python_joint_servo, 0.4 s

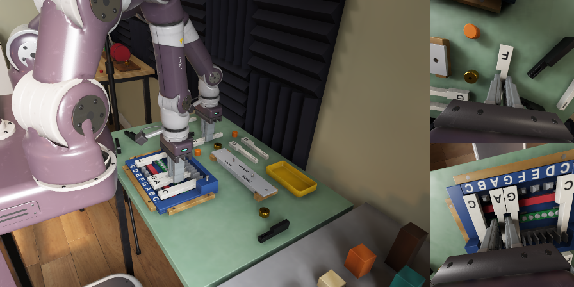R joints -30 23 44 105 1 8 28, 316 -42 33, -1 0 -100, -1 100 0, 18. L joints -7 51 27 68 0 35 10, 524 132 16, -1 0 -100, -5 100 0, 12. Torso joints 701. Base. Camera 16 -668 541, 48 71 -50, 84 -54 5
right.servo_j([-0.519, 0.402, 0.771, 1.828, 0.024, 0.143, 0.488])
right.gripper.move(0.018)
left.servo_j([-0.123, 0.885, 0.474, 1.183, 0.000, 0.603, 0.169])
left.gripper.move(0.012)
torso.move(0.701)
base.move(0.000, 0.000, 0.000)

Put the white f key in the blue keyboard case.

right.servo_j([-0.521, 0.380, 0.763, 1.844, 0.018, 0.156, 0.496])
right.gripper.move(0.016)
left.servo_j([-0.124, 0.870, 0.471, 1.191, 0.000, 0.615, 0.170])
left.gripper.move(0.008)
